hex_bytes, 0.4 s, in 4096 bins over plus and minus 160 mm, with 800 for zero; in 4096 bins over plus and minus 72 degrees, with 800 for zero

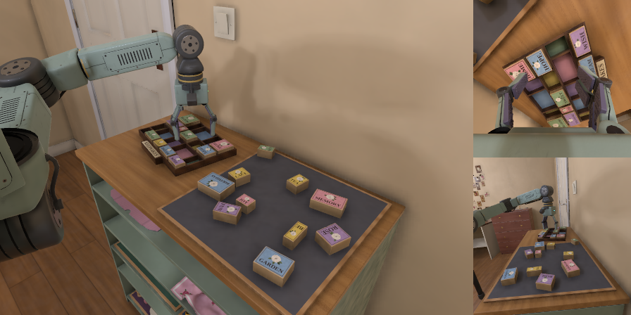R -118 407 779, 0 100 1, -99 0 -13, 86. Base. Camera 494, 0 53 84, 100 0 0

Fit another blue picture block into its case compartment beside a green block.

C8A6A082F8037FCA8D478800800800
